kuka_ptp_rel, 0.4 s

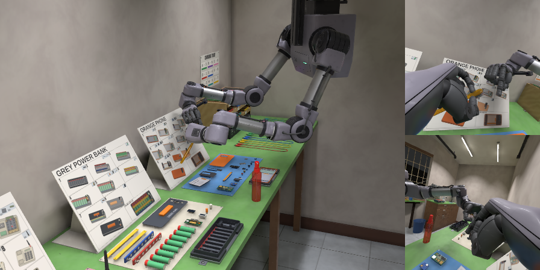R joints 31 -3 73 76 -96 -52, 526 -12 239, -30 64 -71, 29 77 57, 0, tips 21 44 80, 20 46 124, 5 43 74, -11 40 66, -27 37 60. L joints 18 6 89 75 -72 -10, 549 73 233, -17 -85 -49, -89 35 -28, 1, tips 16 -34 108, 22 -54 109, 5 -45 63, -12 -43 55, -28 -41 51. Torso joints 682. Base. Camera 724 1776 758, -11 -95 -30, -99 12 -2

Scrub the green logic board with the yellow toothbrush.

R: PTP_REL {A1 0.32, A2 0.24, A3 -0.28, A4 0.11, A5 -0.07, A6 -0.07}
L: PTP_REL {A1 0.28, A2 -0.31, A3 -0.31, A4 -0.17, A5 0.05, A6 -0.12}
L: GRIP(0.0)
SET_base({forward -1.9, left 1.7, turn_left 0.21})
